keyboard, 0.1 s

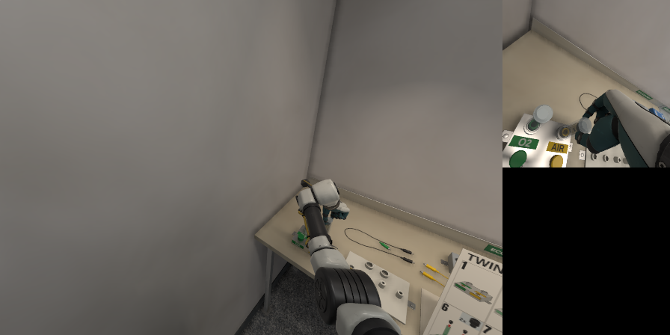R 322 566 563, -1 100 -1, 82 1 57, 13, tips 16 27 125, 16 64 125, 7 45 69, -10 42 62, -22 41 56. Base. Camera 719, 0 49 87, 100 0 0

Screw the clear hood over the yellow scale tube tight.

> z5 thumb 0 -2 0 index 0 2 0
